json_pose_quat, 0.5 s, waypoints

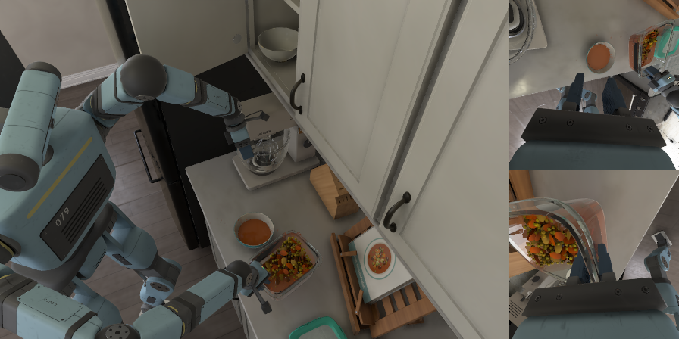R 651 39 143, 26 36 -89, -51 -74 -45, 16. L 498 396 334, 35 -17 -92, 43 -85 32, 33. Camera 820 -458 1313, -21 61 -76, 96 29 -3
{"right": {"position": [0.651, 0.039, 0.143], "rotation": [0.218, -0.929, 0.291, -0.074], "gripper": 0.016}, "left": {"position": [0.498, 0.396, 0.334], "rotation": [0.130, 0.949, 0.246, 0.151], "gripper": 0.033}}

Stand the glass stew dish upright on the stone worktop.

{"right": {"position": [0.651, 0.039, 0.102], "rotation": [0.242, -0.923, 0.288, -0.082], "gripper": 0.000}, "left": {"position": [0.496, 0.396, 0.335], "rotation": [0.130, 0.948, 0.246, 0.152]}}
